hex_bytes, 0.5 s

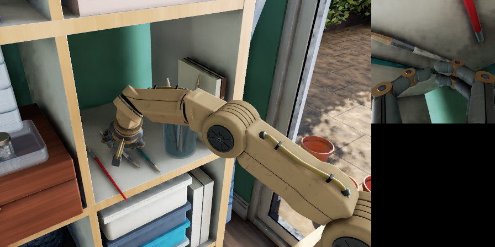R -148 486 666, -24 82 52, -96 -27 -2, 3, tips 0 -9 108, 10 8 109, -10 8 109. Camera 514, 1 53 85, 100 -3 0

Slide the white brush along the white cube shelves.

85F7D08FB7F380C7EDF7D800800800800800800800800800
